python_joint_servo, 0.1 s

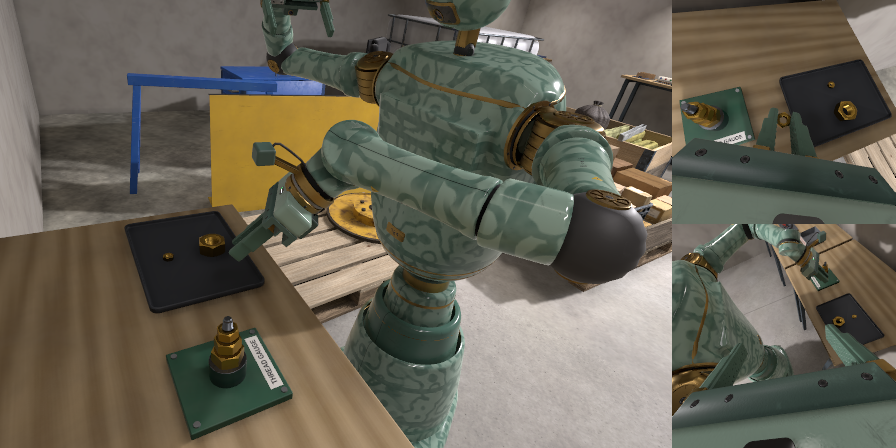R joints 77 71 -8 123 -78 113 -43, 301 -240 389, 13 77 -62, 98 -20 -4, 110. L joints 99 41 -91 115 -143 71 32, 562 89 128, 58 -33 -74, -51 -86 -2, 18. Torso joints 293. Camera 763 568 476, -53 -69 -50, -83 54 13
right.servo_j([1.339, 1.241, -0.134, 2.142, -1.357, 1.964, -0.748])
right.gripper.move(0.110)
left.servo_j([1.722, 0.720, -1.588, 2.003, -2.493, 1.241, 0.558])
left.gripper.move(0.018)
torso.move(0.293)

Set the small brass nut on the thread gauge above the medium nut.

right.servo_j([1.341, 1.241, -0.136, 2.142, -1.358, 1.965, -0.748])
left.servo_j([1.734, 0.842, -1.565, 2.003, -2.424, 1.223, 0.480])
left.gripper.move(0.000)
